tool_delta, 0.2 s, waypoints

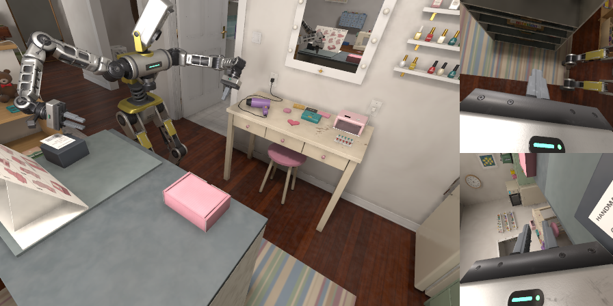R -572 507 821, 95 30 -7, -30 95 -6, 24. L 6 533 1236, -36 82 -44, -78 1 63, 0. Base. Camera 670, 4 60 80, 100 -7 0

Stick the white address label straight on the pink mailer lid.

R501527443500500501500 L499501499 B500500500
